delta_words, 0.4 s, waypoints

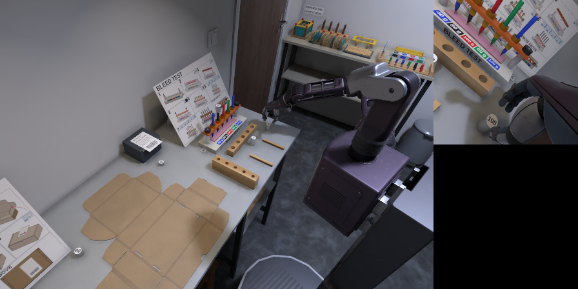R 276 775 1006, 0 100 0, -83 0 55, 31, tips 13 18 105, 20 61 105, 5 61 106, -8 34 56, -18 33 50. Base. Camera 843, 2 69 73, 100 -3 0

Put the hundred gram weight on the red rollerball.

R left 1 down 25 away 1 close 12t500506500i500495500m500494500r500500500l500500500 B500500500
